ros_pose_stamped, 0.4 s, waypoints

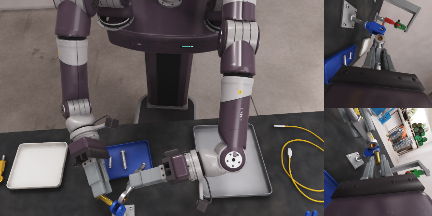R 652 -125 112, 87 44 -21, 35 -26 90, 19. L 630 -46 124, 26 -95 -18, 23 -13 97, 21. Camera 817 25 690, -57 -4 -82, -6 100 0
right_pose: {position: {x: 0.6523, y: -0.1254, z: 0.1117}, orientation: {x: 0.529, y: 0.571, z: 0.590, w: 0.216}}
right_gripper: {position: 0.0186}
left_pose: {position: {x: 0.6301, y: -0.0465, z: 0.1237}, orientation: {x: 0.750, y: 0.171, z: 0.025, w: 0.638}}
left_gripper: {position: 0.0211}

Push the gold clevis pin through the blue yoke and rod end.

right_pose: {position: {x: 0.6527, y: -0.1259, z: 0.1117}, orientation: {x: 0.529, y: 0.570, z: 0.590, w: 0.215}}
right_gripper: {position: 0.0003}
left_pose: {position: {x: 0.6349, y: -0.0487, z: 0.1223}, orientation: {x: 0.750, y: 0.170, z: 0.023, w: 0.639}}
left_gripper: {position: 0.0109}
